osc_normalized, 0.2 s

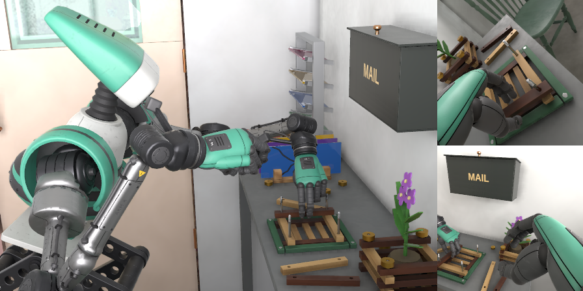R 481 -290 290, 24 66 -71, 90 13 42, 32, tips 15 23 124, 24 70 125, 6 70 125, -10 40 66, -21 39 60. L 604 68 45, 2 0 -100, -12 99 0, 30, tips 15 -24 125, 24 -69 125, 6 -69 126, -10 -42 57, -22 -40 53. Base. Camera 552 -1305 641, -11 95 -29, 99 10 -4

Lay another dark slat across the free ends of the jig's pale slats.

[0.000, 0.000, 0.000, 0.000, 0.000, 0.000, 0.34, 0.000, 0.000, 0.000, 0.000, 0.000, 0.000, 0.000, 0.000, 0.000, 0.000, 0.000, 0.000, 0.000, 0.000, 0.000, 0.001, 0.000, 0.003, 0.000, 0.000, 0.000, 0.34, 0.000, 0.000, 0.000, 0.000, 0.000, 0.000, 0.000, 0.000, 0.000, 0.001, 0.003, 0.020, 0.005, 0.005, 0.022, 0.000, 0.000, 0.000]
